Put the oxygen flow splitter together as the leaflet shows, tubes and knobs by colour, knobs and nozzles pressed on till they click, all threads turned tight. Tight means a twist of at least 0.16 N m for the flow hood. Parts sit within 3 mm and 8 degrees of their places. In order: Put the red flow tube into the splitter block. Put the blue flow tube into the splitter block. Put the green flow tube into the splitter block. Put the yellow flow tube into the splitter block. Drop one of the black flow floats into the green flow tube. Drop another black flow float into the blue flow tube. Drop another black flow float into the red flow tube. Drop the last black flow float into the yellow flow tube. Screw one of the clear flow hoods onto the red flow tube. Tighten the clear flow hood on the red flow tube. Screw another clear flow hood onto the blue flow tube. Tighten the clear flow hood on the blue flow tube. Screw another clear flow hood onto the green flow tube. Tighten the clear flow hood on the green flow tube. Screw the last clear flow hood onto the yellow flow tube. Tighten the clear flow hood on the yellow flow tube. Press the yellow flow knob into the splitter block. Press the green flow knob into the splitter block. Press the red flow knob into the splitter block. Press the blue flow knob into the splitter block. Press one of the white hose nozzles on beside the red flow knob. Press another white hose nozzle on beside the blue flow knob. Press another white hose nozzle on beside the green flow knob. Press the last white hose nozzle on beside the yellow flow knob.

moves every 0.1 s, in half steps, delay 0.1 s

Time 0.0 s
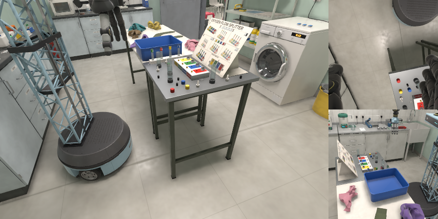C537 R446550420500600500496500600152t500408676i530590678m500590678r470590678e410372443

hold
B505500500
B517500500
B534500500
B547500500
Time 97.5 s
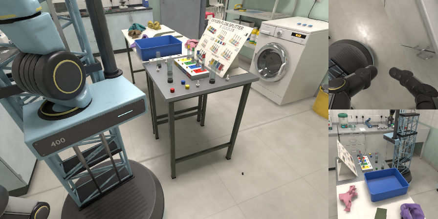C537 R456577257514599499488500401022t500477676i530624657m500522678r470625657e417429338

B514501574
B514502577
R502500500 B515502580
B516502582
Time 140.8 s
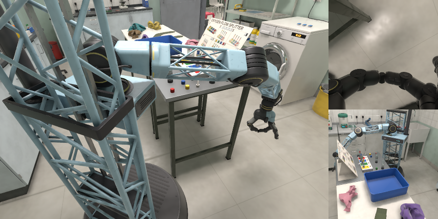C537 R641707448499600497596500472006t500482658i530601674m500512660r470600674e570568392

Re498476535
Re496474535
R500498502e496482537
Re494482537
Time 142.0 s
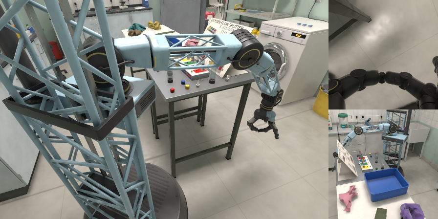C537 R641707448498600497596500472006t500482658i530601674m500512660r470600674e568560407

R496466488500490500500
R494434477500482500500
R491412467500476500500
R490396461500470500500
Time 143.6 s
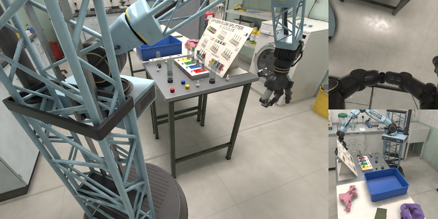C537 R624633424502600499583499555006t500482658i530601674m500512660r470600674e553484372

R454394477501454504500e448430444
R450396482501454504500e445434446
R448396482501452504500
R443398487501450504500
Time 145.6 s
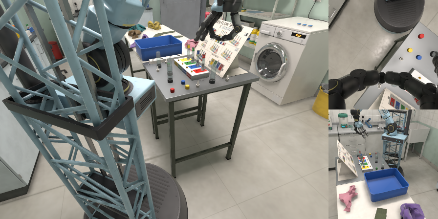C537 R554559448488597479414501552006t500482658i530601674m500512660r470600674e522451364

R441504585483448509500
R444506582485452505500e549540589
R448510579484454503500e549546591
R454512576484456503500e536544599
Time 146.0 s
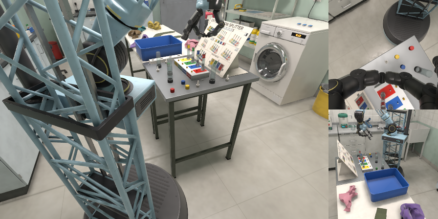C537 R542560464494593465402500518006t500482658i530601674m500512660r470600674e532458383

R454514578482458501500e521538608
R452516579484458499500
R454518578484458499500
R456518578483458497500
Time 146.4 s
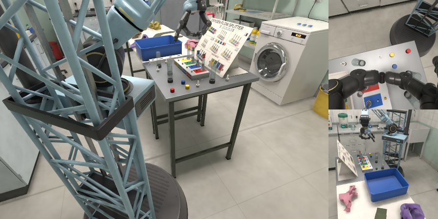C537 R533563480506588453401500487006t500482658i530601674m500512660r470600674e535466405

R455520582483458495500
R453522585483456493500e482544616
R453524587482454491500e476548617
R454528589482452489500
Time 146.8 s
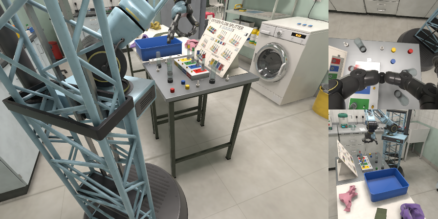C537 R523567499526580447411499455006t500482658i530601674m500512660r470600674e531475429

R452530591484452486500
R451532595484450486500
R453532597485448484500e440548607
R453534597485448482500e437548599
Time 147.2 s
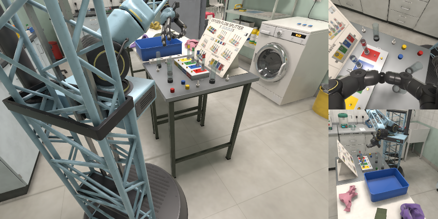C537 R514573518551570451432499427006t500482658i530601674m500512660r470600674e521484452

R453536597489448480500e433544590
R457532588491454481500e431528574
R468526568494462485500e431506552
R481516544496474488500e442488530
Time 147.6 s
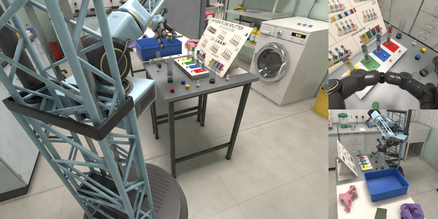C537 R506579534571560463454498411006t500482658i530601674m500512660r470600674e507491468

R491508522501486494500e459482513
R499502508502494498500e478484502
R502500502
hold
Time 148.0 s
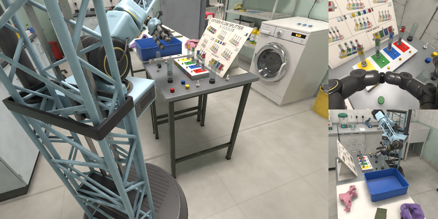C537 R505581539576557469463499407006t500482658i530601674m500512660r470600674e501489470

hold
hold
hold
R512498502499496494500e484486501
R527496506496492488500e464476504
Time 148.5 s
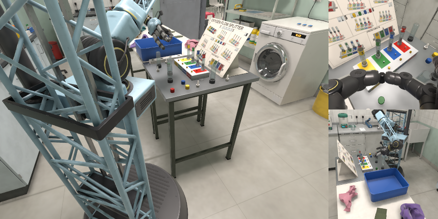C537 R506581539577556470464499407006t500482658i530601674m500512660r470600674e500488469

R551492512492484477500e438466508
R572490517490478465500e427468512
R590490518489474457500e446486515
R596496519491472455500
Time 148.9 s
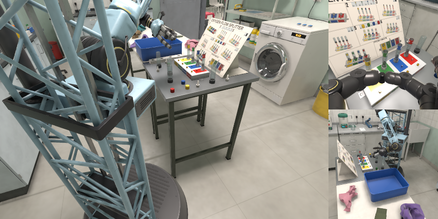C537 R519579542591536478476500403006t500482658i530601674m500512660r470600674e488482472

R594518517493474457500
R578538516494478462500
R546548511496484476500
R521544503498492488500e507538519
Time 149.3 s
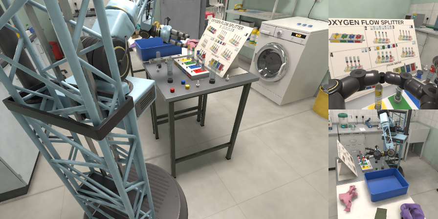C537 R535583546599513489489499401006t500482658i530601674m500512660r470600674e487490477

R504528499501496496500
R500516498
R500504500
hold
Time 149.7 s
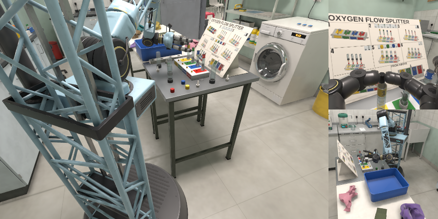C537 R536588546599510492492500400006t500482658i530601674m500512660r470600674e488493478

hold
hold
hold
R500504500
R500508500
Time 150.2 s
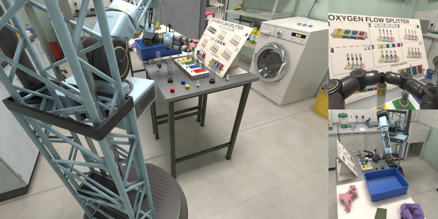C537 R536588546599510492492500400006t500482658i530601674m500512660r470600674e488493478

R498510500
R498510498
R500512498
R502512500
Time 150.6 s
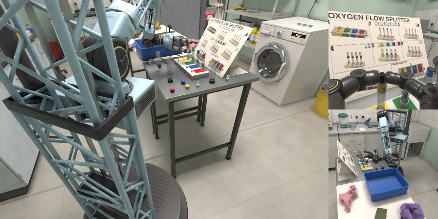C537 R536590546599510492492500400006t500482658i530601674m500512660r470600674e488495479

R500510500
R500506500
R500506500
R500500500
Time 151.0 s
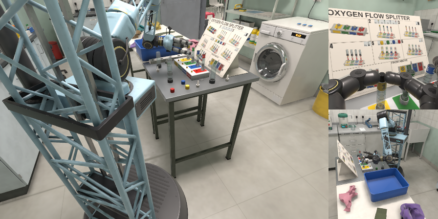C537 R536592546599510492492500400006t500482658i530601674m500512660r470600674e488496480

hold
hold
hold
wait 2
Rt500501500m500496498
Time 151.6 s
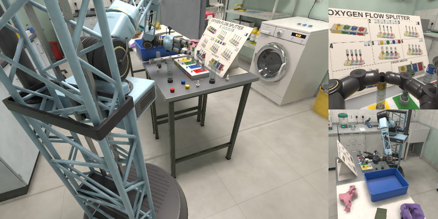C537 R536592546599510492492500400006t500482658i530601674m500512660r470600674e488496480

R502500500m500499499
Rt500499500m500501500
hold
Rt500499500m500501500
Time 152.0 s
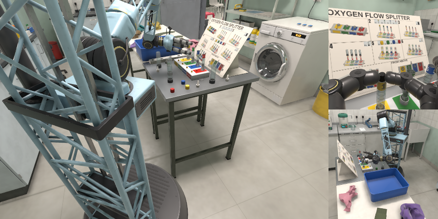C537 R536592546599510492492500400009t500481658i530601674m500513660r470600674e488496480

Rt500498500
Rt500496500m500503500
Rt500492500i500509495m500508499r500509495
Rt500489501i500515490m500509500r500515491
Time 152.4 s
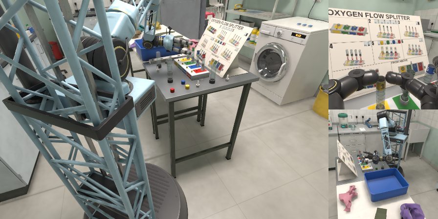C537 R536592546599510492492500400018t500476658i530606671m500518660r470604671e488496480

Rt500492499i500518488m500507500r500518488
Rt500499499r500514490
Ri500509492r500510492
Rt500503500i500505495m500501500r500506495
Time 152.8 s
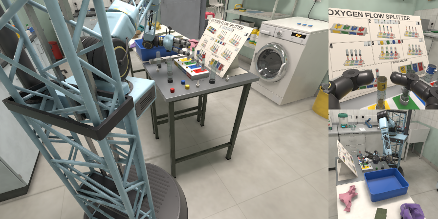C537 R536592546599510492492500400027t500473657i530621660m500523660r470621660e488496480

Ri500504496r500504497
hold
Rr500501499
hold
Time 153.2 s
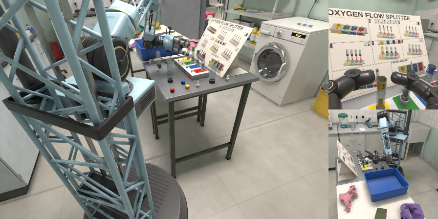C537 R536592546599510492492500400026t500474658i530624657m500523660r470624658e488496480

hold
R496498501r500503497
R492496499
R482490501
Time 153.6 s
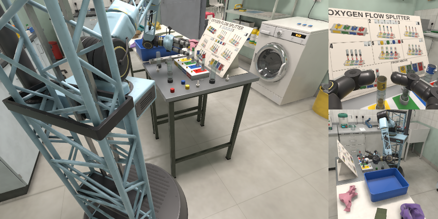C537 R535591546599510492492500400026t500474658i530624657m500523660r470622660e487495480

R476486502e478488502
R468484503e460482504
R466484503r500504496e456482505
R470486503
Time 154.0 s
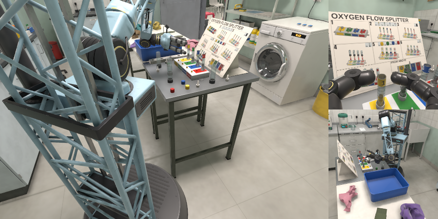C537 R528588547599510492492500400026t500474658i530624657m500524660r470622660e481492480

R480488501
R490494500
hold
hold
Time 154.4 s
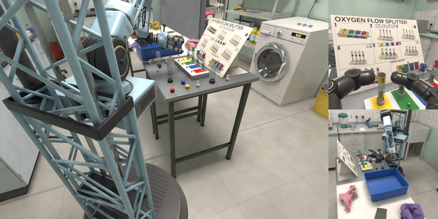C537 R526587547599510492492500400026t500474658i530624657m500524660r470622660e479491480

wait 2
Rt500497504m500503503
Rt500483515m500519514
Rt500458521m500543520
Rt500443515m500555514
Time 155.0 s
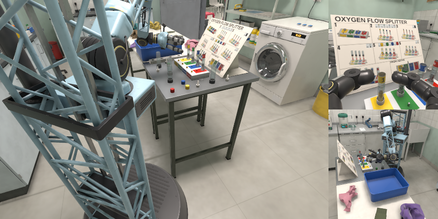C537 R526587547599510492492500400061t500458672i530624657m500543675r470622660e479491480

Rt500450505m500547504
Rt500471498m500527498
Rt500487496
Rm500503499
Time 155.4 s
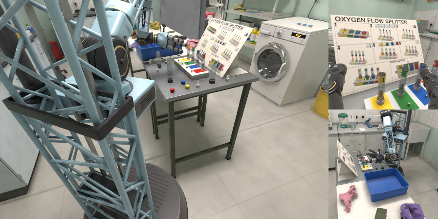C537 R526587547599510492492500400152t500410678i530624657m500589679r470622660e479491480

Rr500503497
R497498492501500504500t500502499m500497499
R493496481500500510500t500506500m500493500
R489490467503500530500t500509500m500490500
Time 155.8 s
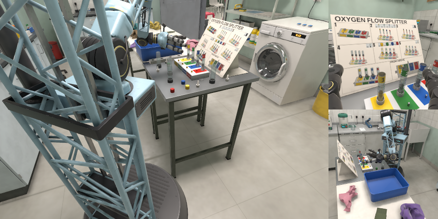C537 R526587545599513492492499400152t500411676i530624657m500586678r470621660e479489479

R487486458505502554500t500510500m500490500e550410421
R489482455507502568500t500510500i500501500m500490500e566398396
R492486461505502568500t500508499m500490499e562406393
R493488469505502566500t500507499m500489499e549418399
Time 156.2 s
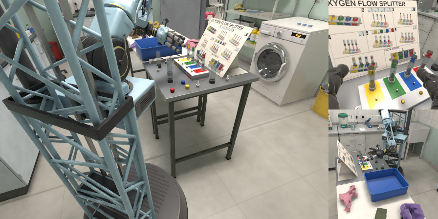C537 R523585537586550493492500400126t500423677i530625656m500573678r470621660e490471462

R494488473506502564500t500506499m500489500e549432403
R496488472506502562500t500506499m500489500e556448406
R498492474506504560500t500507500m500489501e563464413
R498492476505504558500t500508500m500489500e566478418
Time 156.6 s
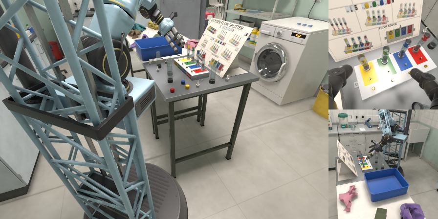C537 R521584532563578494491500400108t500429676i530625657m500561678r470621660e500460444

R496492474507508558500t500509500m500489500
R495492468509514555500t500509500m500488500
R494492462509518555500t500509500m500488500
R491494455511524553500t500509500m500488500e556494420
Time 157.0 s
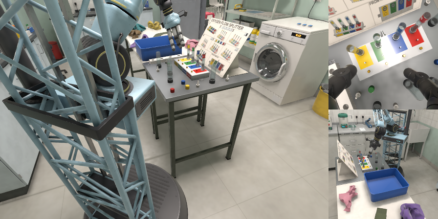C537 R519583526530595495484500401086t500438676i530625657m500548678r470621660e512458428

R484492440514540546500t500510500m500488500e535482417
R476490425512558535500t500509500m500490500
R468490416507572519500t500510500m500495500
R466494414503578508500t500510500m500496500
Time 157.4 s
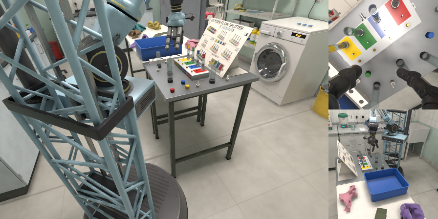C537 R514582513502600500454501411062t500448676i530625657m500534678r470621660e513451413

R464496413501580504500t500512500m500498500
R465498410498580502500t500512500
R467502410498574502500t500501500m500498500
R466510414498562502500t500502499i500498502m500493498r500502499
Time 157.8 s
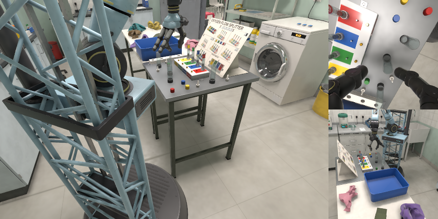C537 R506582493500600500411500455047t500461676i530625657m500532678r470621660e497439404

R469520418498546500500t500502500i500499500m500501500r500504496
R474530429498530500500t500505500m500502500
R483536456498514500500i500501499
R491534479t500501500m500499500r500501499
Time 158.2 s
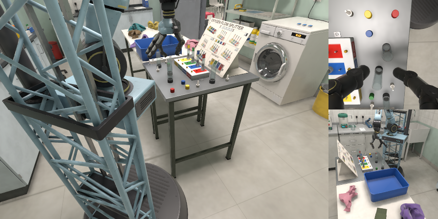C537 R501586480501600500402500478045t500463676i530620661m500531678r470624657e488435399

R499522494t500502499i500502498m500494499r500497503
R500510498500500500500t500502500i500503497m500501500r500501500
Ri500504496
Ri500505496r500501499
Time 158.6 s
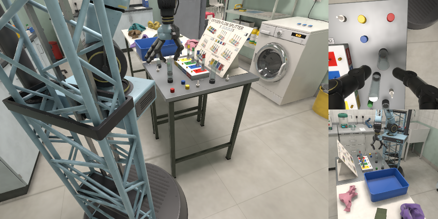C537 R501590478500600500402500479042t500465675i530620661m500530677r470625657e490436401

hold
R500500500r500502498
hold
R500508500
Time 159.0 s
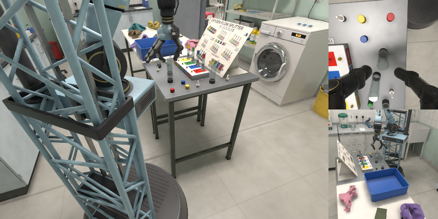C537 R501590479500600500402500479043t500466676i530624657m500532678r470623659e490436401

R500518500500500502500
R500532500
R502538500r500502498
R500534500t500504500m500496500
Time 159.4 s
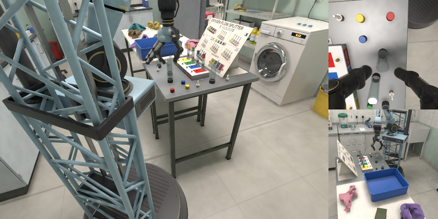C537 R501596479499600500402499479043t500466676i530625657m500532678r470623659e494438404

R500522500t500508500m500493500
R500512500t500510500m500490500
R502506500t500503499i500499501m500496499r500502498
R500502500t500500501i500499500m500501500
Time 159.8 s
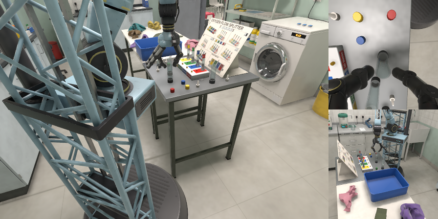C537 R501599479499600500402499479028t500473676i530625657m500525678r470622659e496439406

Rt500502499m500496499
Rt500509498i500496503m500487497r500499500
Rt500514495i500493505m500479493r500496503
Rt500514495i500492506m500480493r500493505
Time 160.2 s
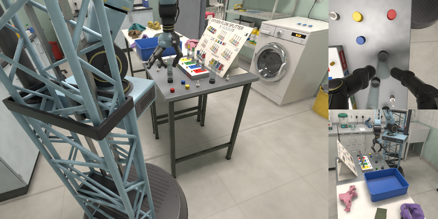C537 R501599479499600500402499479025t500474675i530622659m500523677r470619662e496440406

R500494500t500514496i500492506m500480493r500494504
R500482500i500492505r500497502
R509462503500498500500i500492505r500499500
R524436508500490500500i500492505
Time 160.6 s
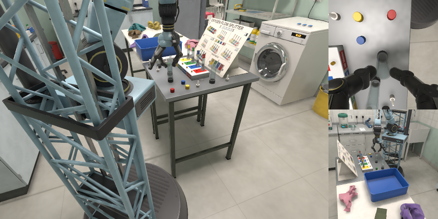C537 R501597479500600500402499478024t500475675i530611666m500523677r470606671e494438404

R545420515500480500500
R562418520500470500500i500495503m500479492r500504497
R575424526500466500500i500495503
R584428529500462500500i500495503
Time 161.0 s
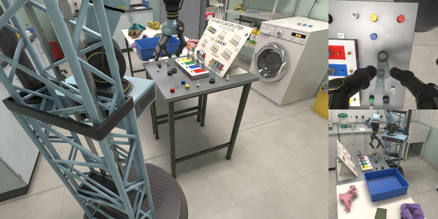C537 R510581482500600500407500463024t500475675i530605670m500523677r470602674e493436396

R588432530498460500500i500495503
R590436530498460500500i500495503
R592442532500460500500i500495503
R592444532502458500500i500495503
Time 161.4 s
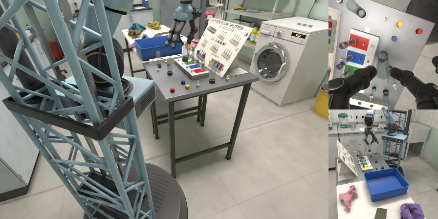C537 R528567488499600499421499439024t500475675i530599674m500523677r470602674e501439393

R595452533500456498500
R596466533500456498500
R584488531500462500500e572544509
R555514517500476500500e556538507
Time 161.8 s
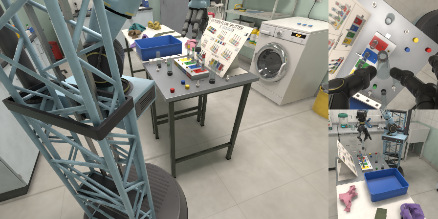C537 R549559495499600499445499416024t500475675i530595676m500523677r470602674e514446394

R526530508500488498500
R505524503
R500510502
R502504500
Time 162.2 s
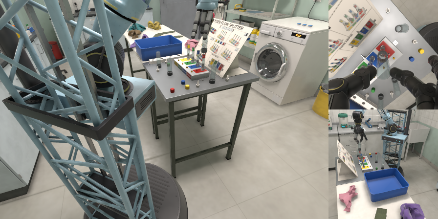C537 R552563497500600499450499414024t500475675i530594677m500523677r470602674e518450395

R500502500
hold
hold
R500504500
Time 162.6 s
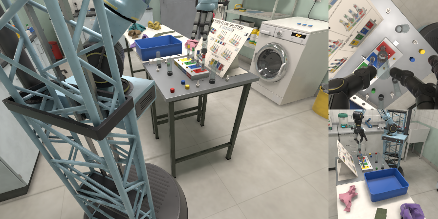C537 R552563497500600499450499414024t500475675i530594677m500523677r470602674e518450395

R500508502498500500500
R500514502
R500522500
R498538498
